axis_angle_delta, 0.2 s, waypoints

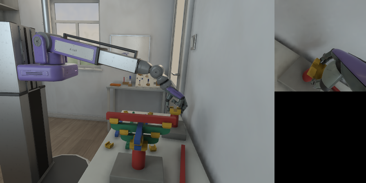R 789 -235 879, -1 -1 -100, 97 -26 0, 52, tips 16 13 122, 24 80 123, 7 80 123, -7 29 64, -17 31 56. Base. Camera 539 -983 1149, 5 97 -23, 100 -5 4

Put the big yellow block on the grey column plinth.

position: 0.0 0.0 -0.1; gripper: 5.3; thumb: 0.1 0.0 0.0; index: 0.1 0.0 0.0; middle: 0.0 0.1 0.0; ring: 0.0 0.0 0.0; little: 0.0 0.0 0.1
base: 0.0 0.0 0.0
